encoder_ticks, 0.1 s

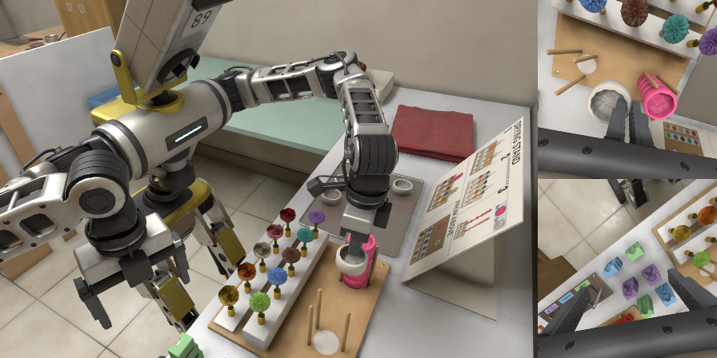R joints 123 75 -96 126 -67 105 -108, 309 -290 1048, 0 0 -100, 30 95 0, 110. L joints 108 10 -105 70 -68 86 -112, 501 27 982, -3 0 -100, -19 98 1, 7. Torso joints 369. Base. Camera 655 -426 1489, -49 63 -60, 81 59 -4
3442,2898,959,3487,1281,3244,817,110,3275,2166,852,2848,1271,3029,772,7,369,0,0,2048

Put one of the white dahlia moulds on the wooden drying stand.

3442,2899,959,3487,1281,3243,817,110,3262,2065,855,2744,1282,3032,741,6,369,0,0,2048
